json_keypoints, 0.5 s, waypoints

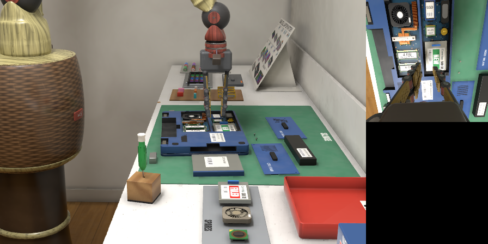R 642 33 89, 1 0 -100, 96 27 1, 31. Base. Camera 939 -1521 511, -24 93 -28, 97 25 -1
{"arm": {"points": [641.2, 32.8, 208.7, 617.6, 25.9, 88.5, 666.7, 39.4, 88.9]}, "base": [0.0, 0.0, 0.000]}

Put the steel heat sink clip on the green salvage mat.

{"arm": {"points": [557.7, 100.4, 191.6, 532.9, 94.2, 71.6, 582.0, 107.7, 71.6]}}
